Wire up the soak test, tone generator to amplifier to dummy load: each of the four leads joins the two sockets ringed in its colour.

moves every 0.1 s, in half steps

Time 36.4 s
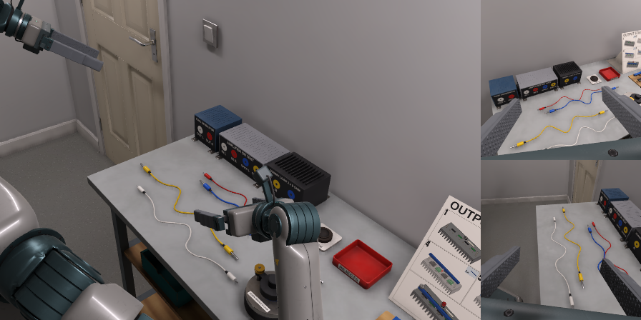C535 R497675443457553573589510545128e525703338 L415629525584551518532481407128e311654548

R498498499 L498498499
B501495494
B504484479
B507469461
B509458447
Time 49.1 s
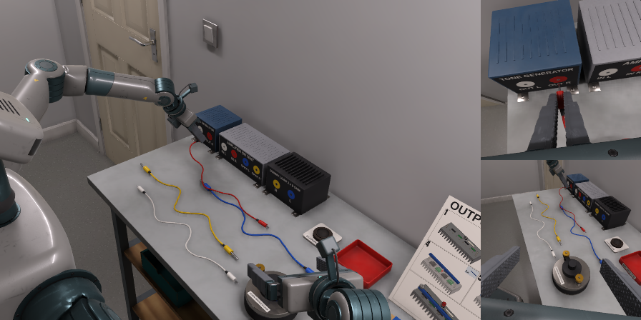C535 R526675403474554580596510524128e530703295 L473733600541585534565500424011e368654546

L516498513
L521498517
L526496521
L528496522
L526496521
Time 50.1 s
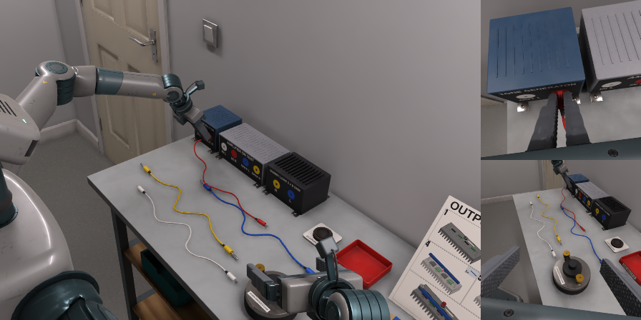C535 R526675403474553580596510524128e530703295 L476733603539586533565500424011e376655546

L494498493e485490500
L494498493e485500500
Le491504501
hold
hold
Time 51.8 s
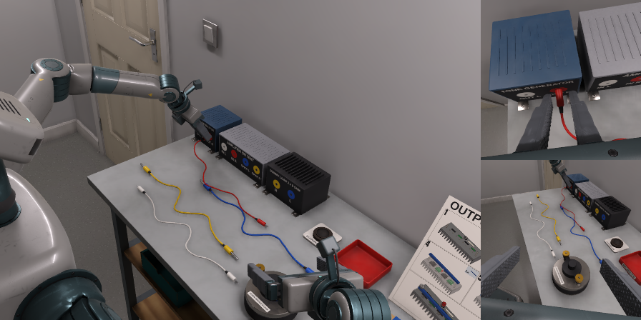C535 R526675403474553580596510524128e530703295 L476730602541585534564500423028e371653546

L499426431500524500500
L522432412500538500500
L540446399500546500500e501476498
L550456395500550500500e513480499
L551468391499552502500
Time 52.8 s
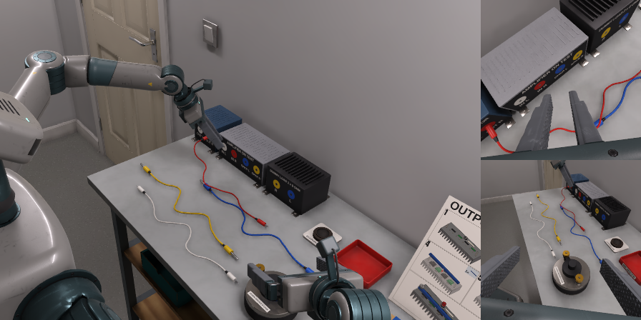C535 R526675403474554580596510524128e530703295 L491715564553585505510500400028e372648545

L553504388500550500500e555510498
L552508389498550499500e562508496
L551516393498550499500e564514495
L550522395498552499500
L549532397500552500500
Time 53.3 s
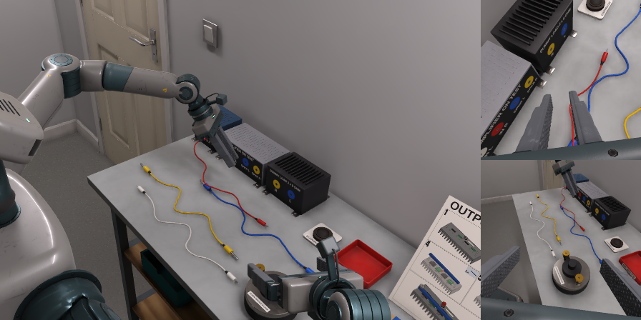C535 R526675403474554580596510524128e530703295 L502717542551585486475500403028e383650545

L548536399500552500500
L546546400500552500500
L544550404498550499500
L541556413500548500500
L536554424501542498500
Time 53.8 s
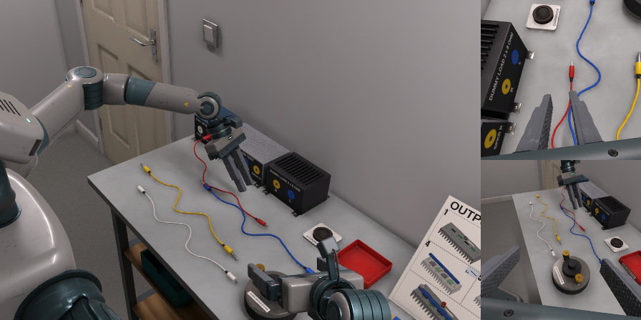C535 R526675403474554580596510524128e530703295 L512727523543585470443500418028e398658542

L526544439501532498500
L518530460499522497500
L509514478
L502506490500506500500
hold
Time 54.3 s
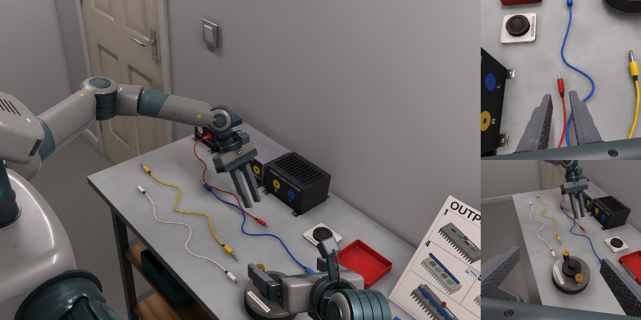C535 R526675403474553580596510524128e530703295 L516733514538585463430500428028e406663540

hold
hold
L501504496
L506510490
L517524479
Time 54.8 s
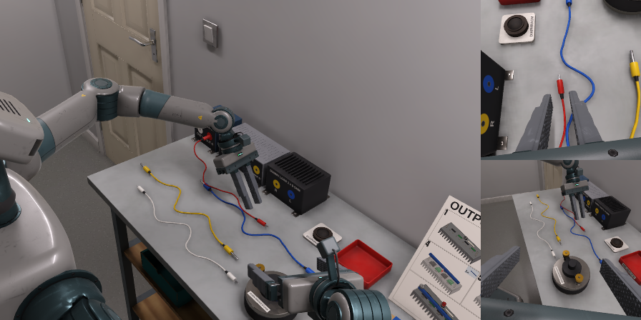C535 R526675403474553580596510524128e530703295 L517734513537585463430500429028e407663540

L524536471
L527544470500498500500
L523546475e532522485
L516540481e527518487
L509530488
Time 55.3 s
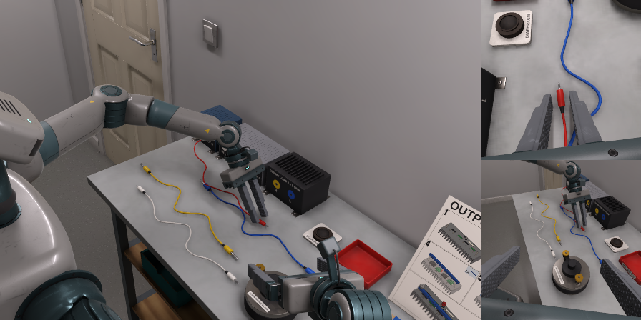C535 R526675403474553580596510524128e530703295 L522743508538585463431500428028e413667537

hold
hold
hold
L497500501
L497500501500500500473
hold
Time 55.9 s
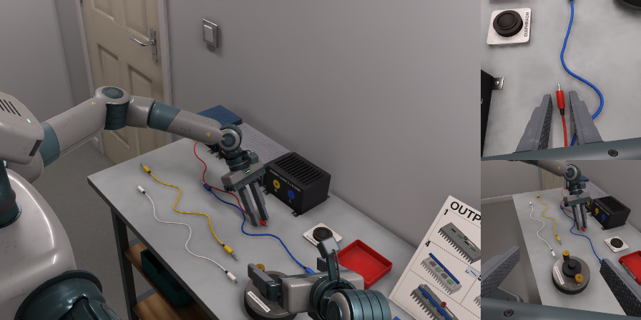C535 R526675403474553580596510524128e530703295 L522745508538585464431500428026e414668537

L498498499
hold
hold
hold
L496486500
L495472502501498498500
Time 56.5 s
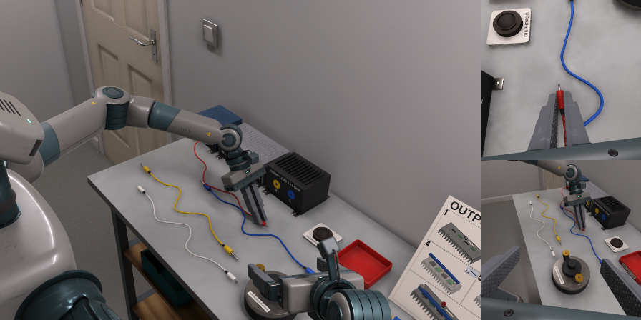C535 R526675403474553580596510524128e530703295 L522744508537585463431500428010e414668537

L488444508501492498500
L480420518500484500500
L470394527498472499500
L460380536498464499500
L452374546500460500500
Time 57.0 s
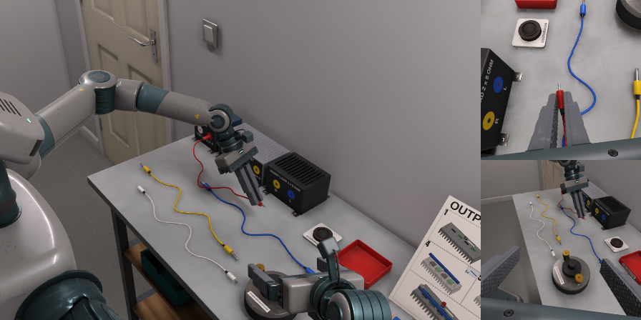C535 R526675403474553580596510524128e530703295 L518726513543585470443500418010e406658540

L446376554500456500500e422414519
L440388571499454502500e417418515
L434404586499452502500
L427426603499452502500
L423446614500454500500
